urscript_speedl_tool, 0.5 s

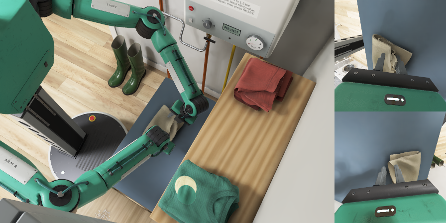R -89 1160 359, 3 98 19, -83 -8 56, 24. L -44 1200 498, -47 87 12, 73 46 -50, 30. Base. Camera 2142, -6 91 40, 100 6 0

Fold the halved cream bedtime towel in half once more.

speedl(in_tool([0.000, 0.001, -0.001, 0.00, 0.00, 0.00]), a=5) # right
rq_move(199) # right
speedl(in_tool([-0.001, 0.007, -0.008, -0.07, 0.00, 0.01]), a=5) # left
rq_move(162) # left
set_base([0.000, 0.000, 0.000])
